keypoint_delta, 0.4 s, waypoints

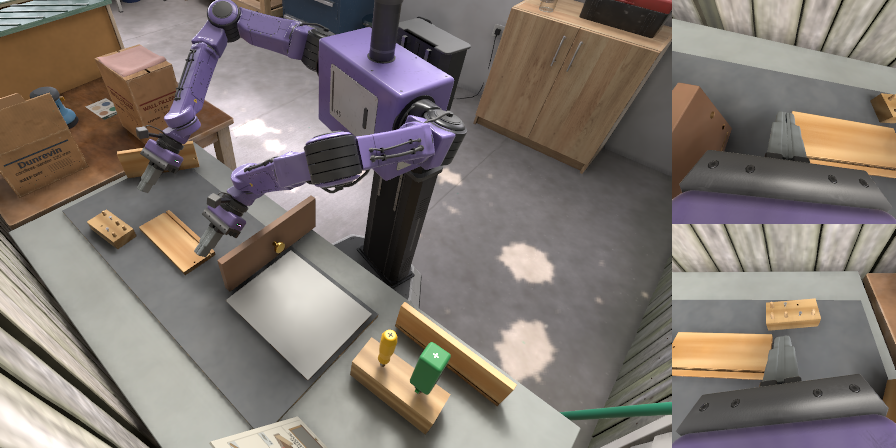R -496 754 808, -49 62 -62, -83 -11 55, 0. L -302 784 616, -55 59 -59, -73 -1 68, 0. Base. Camera 1624, 3 74 67, 100 -4 0

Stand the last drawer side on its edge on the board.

R508532483483491502487495507 L500500500497500503504500497 B500500500
